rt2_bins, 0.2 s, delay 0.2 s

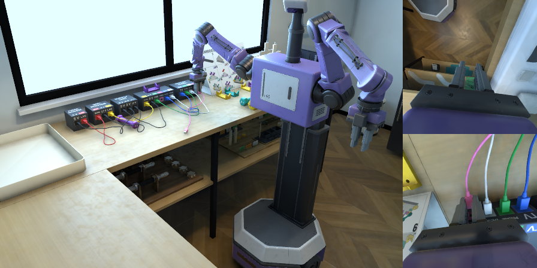R -1 -720 44, 0 2 -100, 100 0 0, 15. L 330 486 277, 0 0 -100, 0 100 0, 24. Base. Camera 1337 915 801, -57 -69 -45, -77 64 0

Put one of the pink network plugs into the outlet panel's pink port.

0 128 146 123 134 127 122 255 128 128 128 128 128 128 191 128 128 128
